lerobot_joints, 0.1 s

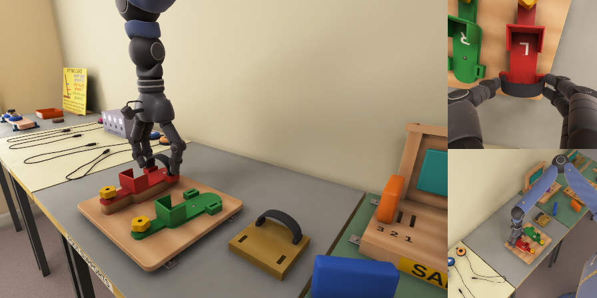R joints 106 35 -119 113 -68 4 88, 692 -180 866, 0 -2 -100, 23 97 -2, 81, tips 0 -52 176, 15 51 178, -15 52 178. Torso joints 668. Camera 204 -547 1112, 88 34 -34, 36 -93 0
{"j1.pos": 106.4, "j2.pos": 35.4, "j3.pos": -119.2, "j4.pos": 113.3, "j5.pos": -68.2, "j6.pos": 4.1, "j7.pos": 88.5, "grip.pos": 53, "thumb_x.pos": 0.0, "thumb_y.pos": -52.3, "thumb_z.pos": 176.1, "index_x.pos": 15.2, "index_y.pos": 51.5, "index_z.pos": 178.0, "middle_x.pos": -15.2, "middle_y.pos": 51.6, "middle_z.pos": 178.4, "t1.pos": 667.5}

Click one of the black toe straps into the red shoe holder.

{"j1.pos": 106.4, "j2.pos": 35.8, "j3.pos": -119.0, "j4.pos": 113.5, "j5.pos": -68.0, "j6.pos": 4.2, "j7.pos": 88.4, "grip.pos": 44, "thumb_x.pos": 0.0, "thumb_y.pos": -38.5, "thumb_z.pos": 174.9, "index_x.pos": 15.2, "index_y.pos": 40.6, "index_z.pos": 176.9, "middle_x.pos": -15.2, "middle_y.pos": 40.8, "middle_z.pos": 177.2, "t1.pos": 667.3}
